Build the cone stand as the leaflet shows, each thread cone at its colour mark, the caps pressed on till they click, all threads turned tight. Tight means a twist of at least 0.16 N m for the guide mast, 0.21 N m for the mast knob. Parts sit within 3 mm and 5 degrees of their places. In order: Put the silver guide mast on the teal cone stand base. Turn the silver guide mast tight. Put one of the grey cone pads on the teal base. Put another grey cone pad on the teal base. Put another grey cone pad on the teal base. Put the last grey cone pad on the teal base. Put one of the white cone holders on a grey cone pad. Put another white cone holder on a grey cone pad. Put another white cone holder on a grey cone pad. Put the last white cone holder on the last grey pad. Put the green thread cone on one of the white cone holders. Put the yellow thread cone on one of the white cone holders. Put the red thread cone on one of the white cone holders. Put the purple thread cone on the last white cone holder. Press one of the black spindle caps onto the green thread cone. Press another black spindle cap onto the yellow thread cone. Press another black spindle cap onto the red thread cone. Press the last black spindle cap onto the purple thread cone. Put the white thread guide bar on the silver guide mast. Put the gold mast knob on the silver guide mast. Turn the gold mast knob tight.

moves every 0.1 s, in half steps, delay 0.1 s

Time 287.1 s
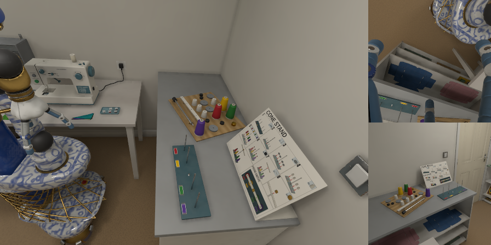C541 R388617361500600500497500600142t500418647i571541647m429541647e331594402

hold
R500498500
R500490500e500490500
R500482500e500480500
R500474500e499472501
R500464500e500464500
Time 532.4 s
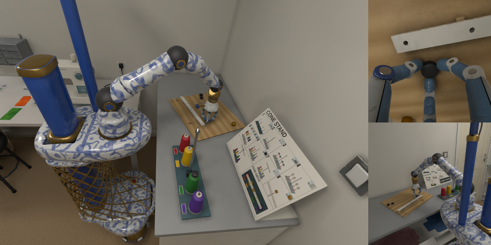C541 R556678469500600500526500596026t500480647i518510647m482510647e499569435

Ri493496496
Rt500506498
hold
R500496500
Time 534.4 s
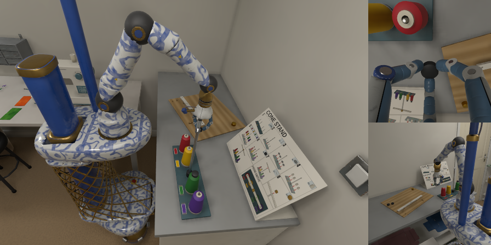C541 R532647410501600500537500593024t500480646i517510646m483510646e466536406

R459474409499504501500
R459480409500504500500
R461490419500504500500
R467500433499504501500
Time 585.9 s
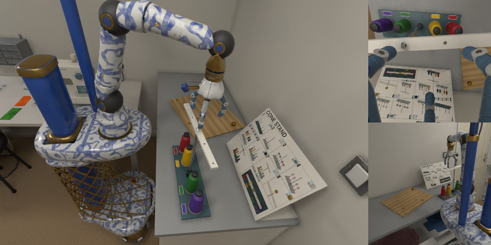C541 R531598383499600500534501594102t500438647i551530647m451529647e454532404

R551522562501516499500t500508500i491495500m510494500
R550528561501516499500t500508500i491494500m510494500
R547534558501518499500t500508500i490494500m510494500
R545538557501518496500t500508500i490494500m511494500
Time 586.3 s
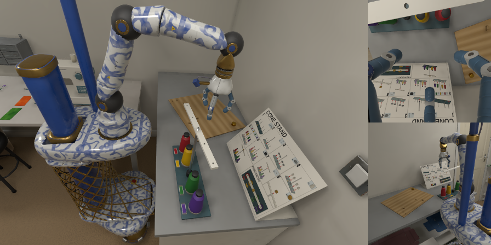C541 R542603396499600500545500589078t500448647i540523647m463521647e463535405

R544540555501516496500t500509500i489494500m510494500
R544542555503516497500t500512500i490494500m505497500
R544544555501518499500t500512500i494497500m504498500
R542544554500518497500t500513500i496498500
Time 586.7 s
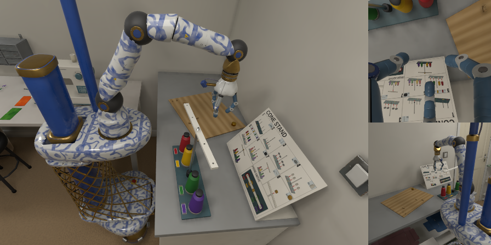C541 R552612408501600501556499583053t500461647i528516647m473516647e472539408

R541546553501516496500t500503499i494497498m506497498
R541546553503516494500t500505498i490494497m509494497
R541548553503518497500t500503499i498499499m501499499
R541548553503518497500t500503500i503502501m496502501
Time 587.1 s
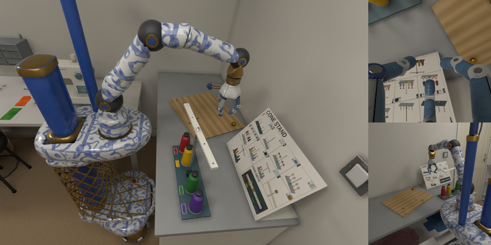C541 R561622420503600501566497575036t500469646i520512645m480512645e481545412

R542550551501518496500t500501501
R541548550503518494500
R540550551503516494500
R540550551503516494500i501500500
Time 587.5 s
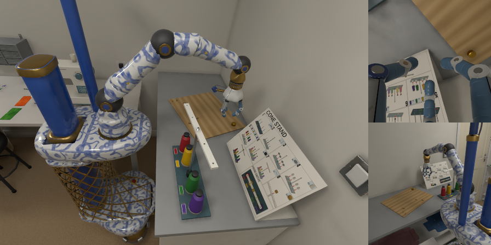C541 R570633431505600502576495565041t500471647i524514647m475514646e490553417

R541550553504518496500
R541550550504518496500
R539550548503518494500
R538550550503516494500
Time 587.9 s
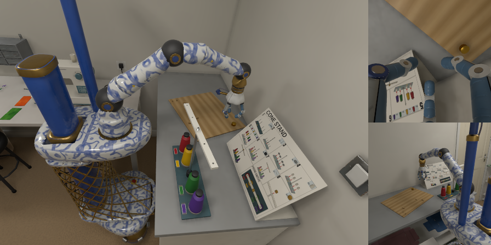C541 R579644442508600503583492555042t500471647i525514647m475515646e498563424

R540550551504516493500
R541552547506518494500
R539552548506518494500
R539552548504516493500
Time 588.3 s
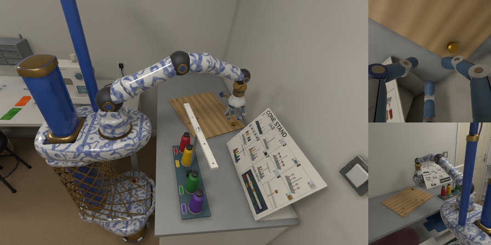C541 R588655453512599504590488543042t500471647i525514647m475515646e505577430

R539554548504516493500
R539554546504516493500
R529548533504512493500
R518540522504508496500
